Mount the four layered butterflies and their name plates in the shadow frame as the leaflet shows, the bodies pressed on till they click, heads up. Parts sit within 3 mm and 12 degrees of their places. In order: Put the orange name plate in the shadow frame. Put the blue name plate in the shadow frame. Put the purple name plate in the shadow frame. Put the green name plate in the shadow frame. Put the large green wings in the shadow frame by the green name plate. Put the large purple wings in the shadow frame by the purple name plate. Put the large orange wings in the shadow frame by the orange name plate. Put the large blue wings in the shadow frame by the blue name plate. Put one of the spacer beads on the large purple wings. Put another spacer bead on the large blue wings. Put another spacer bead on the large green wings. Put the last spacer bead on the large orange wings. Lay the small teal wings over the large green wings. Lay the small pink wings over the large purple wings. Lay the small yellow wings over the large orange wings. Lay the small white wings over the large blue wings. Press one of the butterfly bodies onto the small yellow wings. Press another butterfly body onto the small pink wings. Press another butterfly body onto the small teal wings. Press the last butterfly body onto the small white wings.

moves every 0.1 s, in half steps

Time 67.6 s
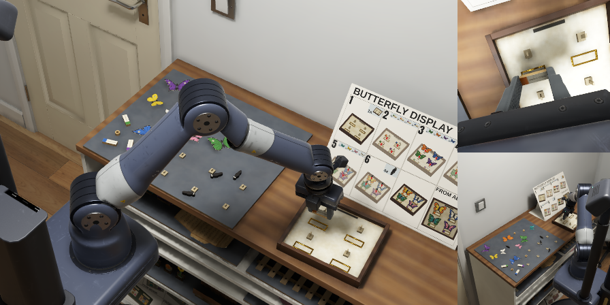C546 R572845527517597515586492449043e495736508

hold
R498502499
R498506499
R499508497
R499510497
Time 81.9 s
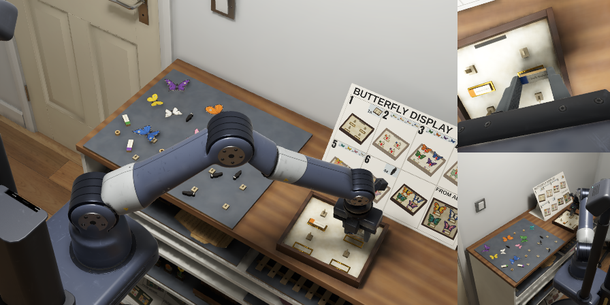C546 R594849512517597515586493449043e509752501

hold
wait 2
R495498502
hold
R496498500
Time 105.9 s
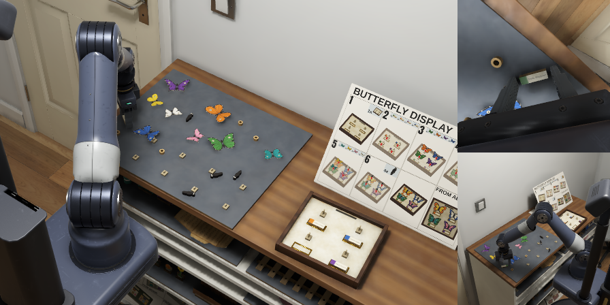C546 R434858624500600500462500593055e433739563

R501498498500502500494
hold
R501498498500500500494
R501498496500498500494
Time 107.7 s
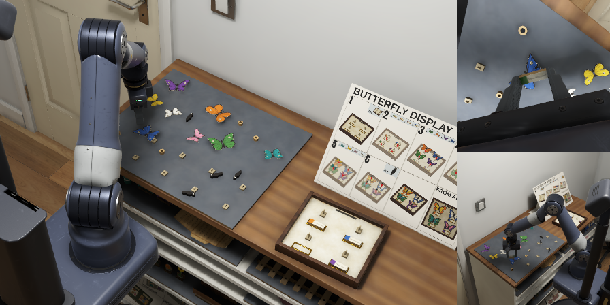C546 R448843611501600502481499598043e439726548

R579492424503550497500
R579496424503550497500
R580498426503548497500
R581498424503550497500
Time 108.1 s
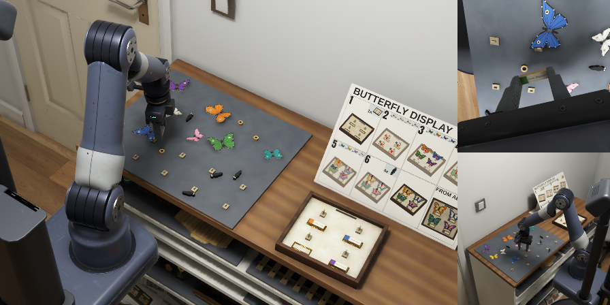C546 R465842594503600504518496598043e446721537

R579498426503550497500
R581500424505548498500
R580500426504548500500
R581498424504550500500
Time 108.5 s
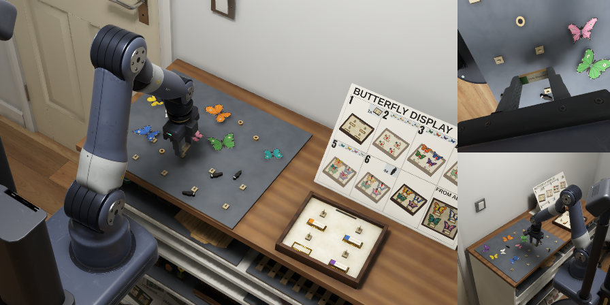C546 R482842578506600506553492584043e451718528

R581498424505550498500
R579500426505548498500
R579500426504548500500
R581500424506550500500
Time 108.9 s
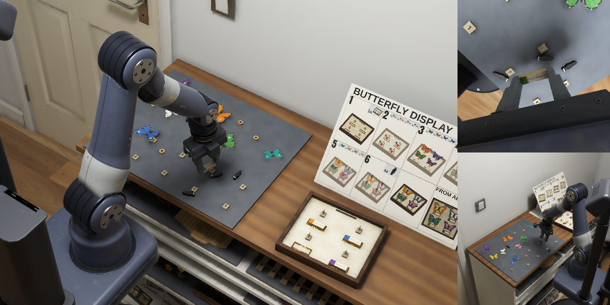C546 R497842563508599508578489562043e457717521

R580500426506550500500
R583500425506550500500
R582498427506548500500
R580498426508548501500
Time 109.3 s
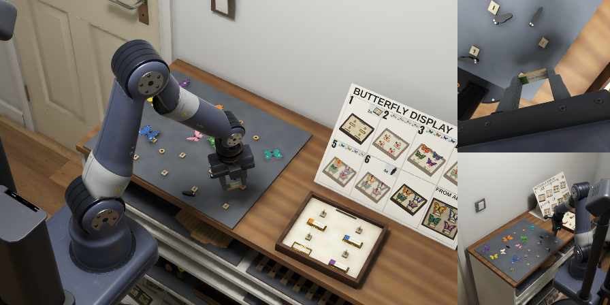C546 R517842545511599510596487524043e464718514

R580498426508548501500
R580500426508550501500
R580500428508548501500
R580500426508548501500
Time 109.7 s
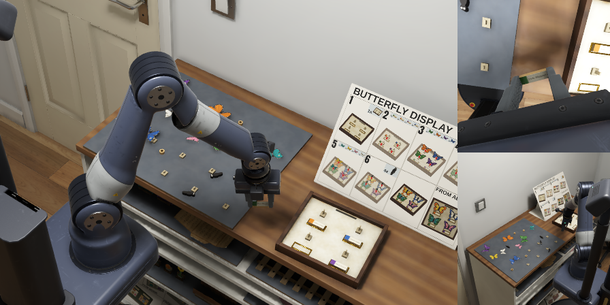C546 R535842528513598512598488486043e472720508

R579500426508546501500
R578502427507542503500
R575506430507534503500
R565512439506524502500
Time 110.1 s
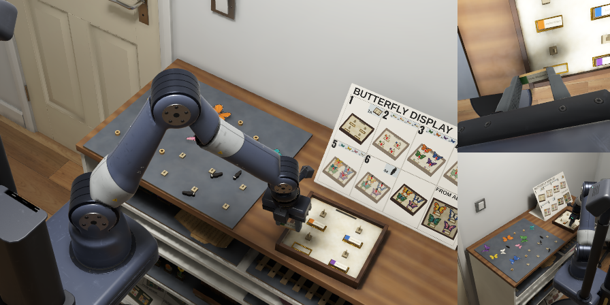C546 R552843512515598514589493455043e482725501

R545518455503512499500
R530520473501504498500
R514518486
R504512495
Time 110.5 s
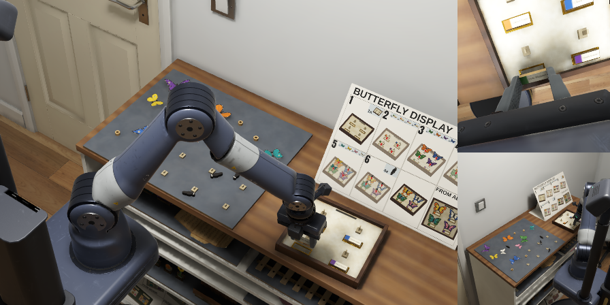C546 R559847505516598515586493450043e489730498

R498506499
R497502501
hold
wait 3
R497498501
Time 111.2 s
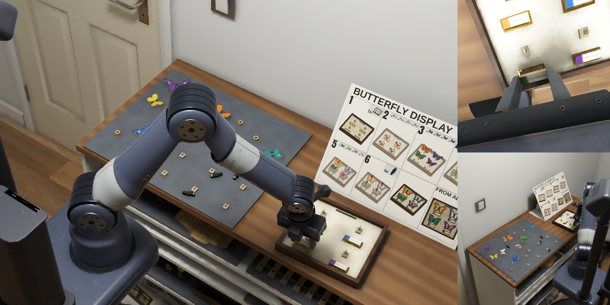C546 R559848505516598514586493450043e490730498

hold
R497500501
hold
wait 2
R500500500
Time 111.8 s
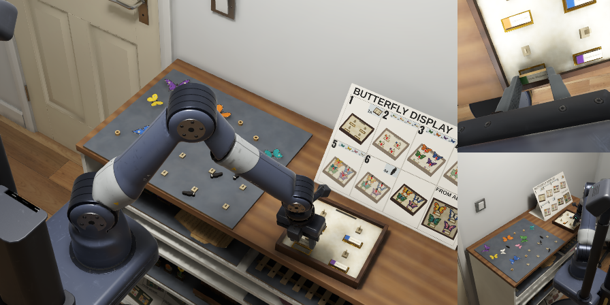C546 R559848505516598514586493450043e489730498

R499504502
R499508502
R498510499
R498510499500502500500
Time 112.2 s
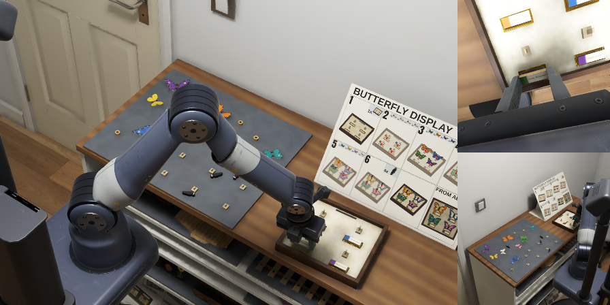C546 R559850505516598514586493450043e490731498

R498510499
R499510502
R500510500
R498510499
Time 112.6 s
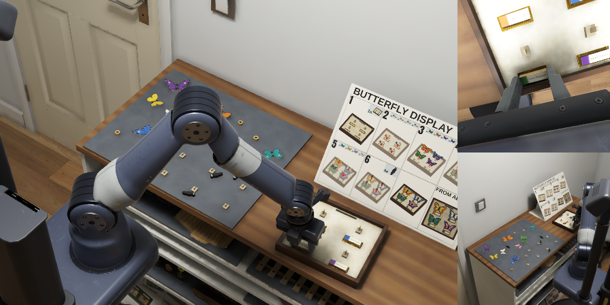C546 R559853505516598514586493449043e492732498

R498508499
R498506499
R494502500
R492502499497500503500
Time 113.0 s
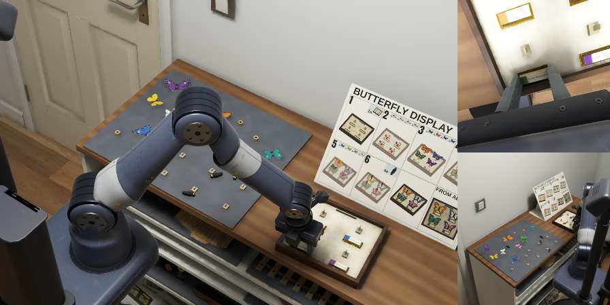C546 R558854505516598514586493449043e492733498

R496500500493500508500
R496502500488500515500
R498504499485500518500
R498504499485500518500
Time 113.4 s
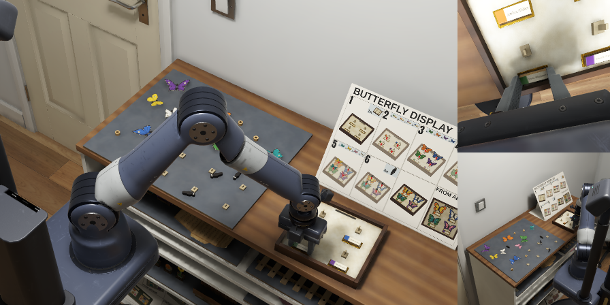C546 R558854505505600505586498450043e495735500

R500504500488500515500
R500502500491500512500
hold
hold
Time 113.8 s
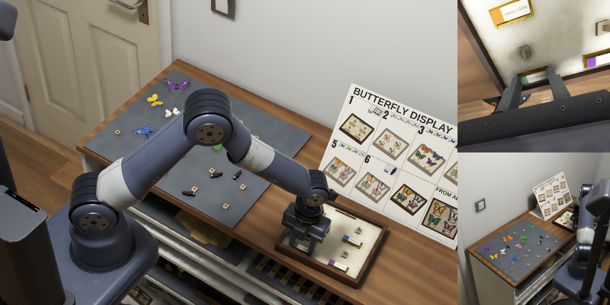C546 R558855505499600499586501450043e497737502

R497500501
hold
R497500501500500500510
R500500500500500500507
hold
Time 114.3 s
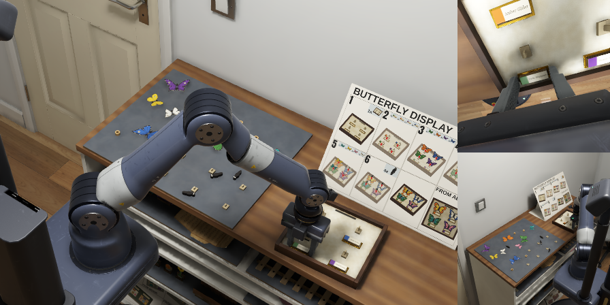C546 R558855505499600499586501450052e497737502

hold
R498494499
R498484499
R495470507500498500531
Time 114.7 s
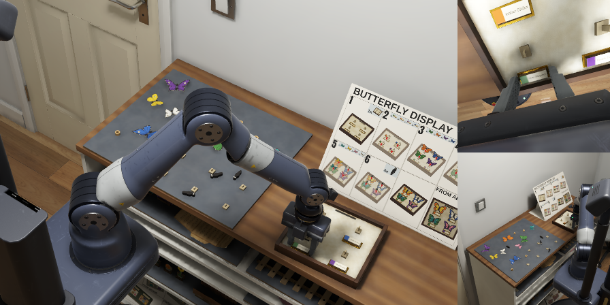C546 R558854505499600499586501450050e497737502

R488456519
R475454542500494500500
R464462565500486500500
R455474581500480500500
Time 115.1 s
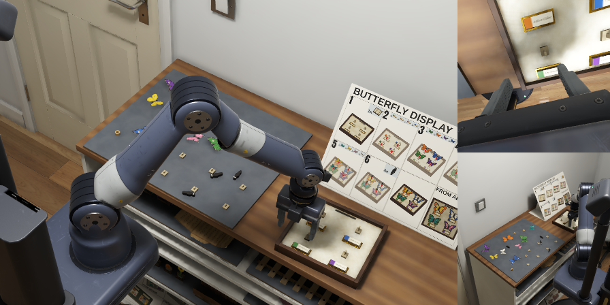C546 R553845514499600499589500455081e490731506

R450484590500478500500
R448490594502476501500
R448494594502474501500
R449498592502474501500
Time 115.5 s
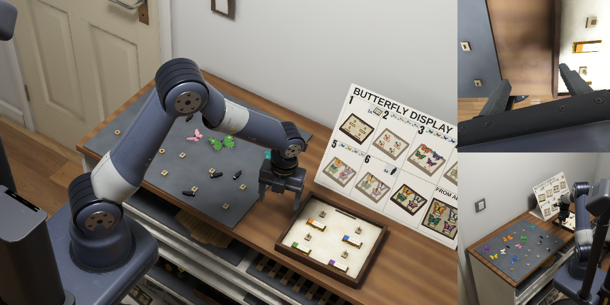C546 R543842535499600499596501472081e483727515

R449498592500474500500
R450498590500474500500
R449498592502474501500
R450500590502476501500
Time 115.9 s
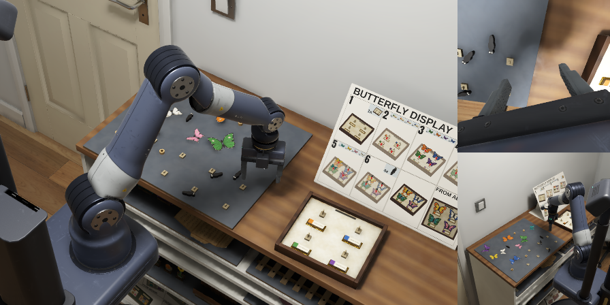C546 R532842555500600499600500492081e477727524

R451500592502474501500
R451500592502474501500
R449498592503474499500
R450500590503474499500
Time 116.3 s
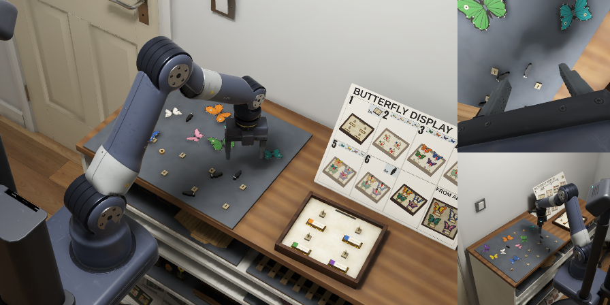C546 R521842576500600499599500511081e473728534

R449506592502474501500
R453514587502478501500
R457522576502482501500
R467528558502488501500
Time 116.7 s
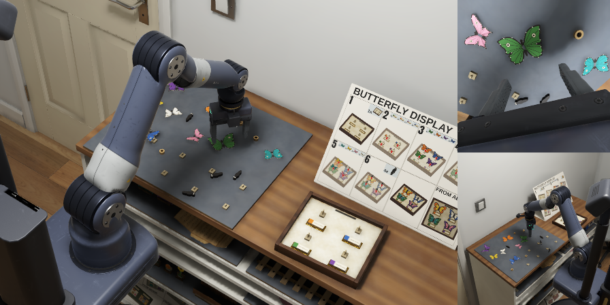C546 R511845595500600500596500528081e470733544

R481532533500494500500
R492528516
R499520504
R500510500
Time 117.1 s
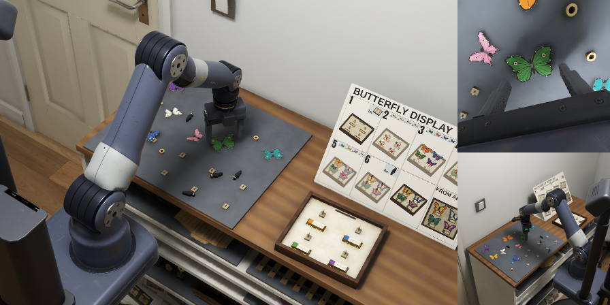C546 R508852600500600499595500531081e470737549

R499502497
hold
hold
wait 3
R501498496
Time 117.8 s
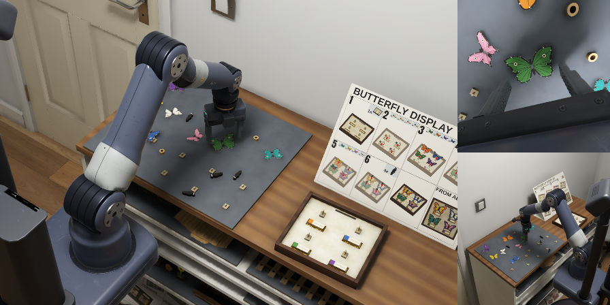C546 R508852600500600500595500531081e470737549

hold
hold
hold
R500506494
R499516491
